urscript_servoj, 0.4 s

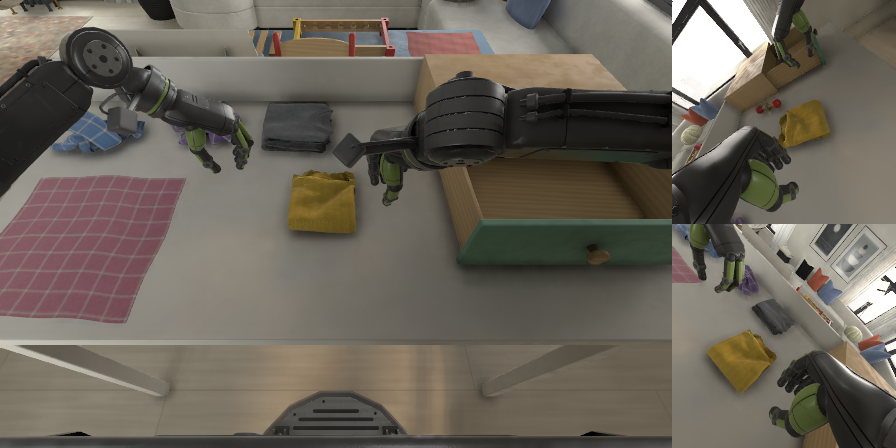R joints 96 40 -91 126 58 -79 76, 437 -76 1001, 1 0 -100, 97 24 1, 29, tips 15 25 125, 21 69 125, 4 69 125, -13 69 121, -28 71 109. L joints 69 49 -58 91 96 -75 -34, 513 193 981, 0 0 -100, -34 94 0, 25, tips 15 -26 125, 21 -67 125, 4 -67 125, -13 -67 122, -28 -69 109. Torso joints 413. Base. Head 0 54. Camera 96 -1 1373, 59 0 -81, 0 -100 0
servoj([1.6725, 0.6905, -1.5921, 2.2011, 1.0206, -1.3812, 1.3335]) # right
rq_move(179) # right
set_thumb([0.015, 0.025, 0.125]) # right
set_index([0.021, 0.069, 0.125]) # right
set_middle([0.004, 0.069, 0.125]) # right
set_ring([-0.013, 0.069, 0.121]) # right
set_little([-0.028, 0.071, 0.109]) # right
servoj([1.2012, 0.8596, -1.0058, 1.5948, 1.6808, -1.3023, -0.5897]) # left
rq_move(187) # left
set_thumb([0.015, -0.026, 0.125]) # left
set_index([0.021, -0.067, 0.125]) # left
set_middle([0.004, -0.067, 0.125]) # left
set_ring([-0.013, -0.067, 0.122]) # left
set_little([-0.028, -0.069, 0.109]) # left
set_torso([0.413])
set_base([0.000, 0.000, 0.0000])
set_head([-0.0005, 0.9415])

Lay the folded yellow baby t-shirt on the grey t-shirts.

servoj([1.6210, 0.4162, -1.6415, 2.0782, 0.9013, -1.5730, 1.5991]) # right
rq_move(172) # right
set_thumb([0.015, 0.024, 0.124]) # right
set_index([0.021, 0.071, 0.125]) # right
set_middle([0.004, 0.070, 0.125]) # right
set_ring([-0.013, 0.071, 0.121]) # right
set_little([-0.028, 0.073, 0.109]) # right
servoj([1.2017, 0.8594, -1.0063, 1.5946, 1.6802, -1.3028, -0.5887]) # left
set_base([0.000, 0.000, -0.0001])
